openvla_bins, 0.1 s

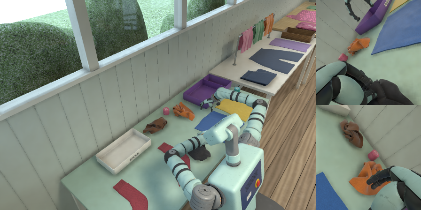R 381 35 1823, 4 80 59, -90 -23 38, 70, tips 12 -2 104, 18 81 105, 3 81 105. L 300 265 1649, 2 73 68, 22 66 -71, 0, tips 14 -39 102, 18 -50 106, 4 -48 104. Base. Camera 1267, -5 -80 -59

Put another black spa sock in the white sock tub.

128 128 128 128 128 128 222 128 128 128 128 128 128 128 128 128 125 118 127 133 127 129 0 128 128 128 128 128 128 128 128 128 128 128 128
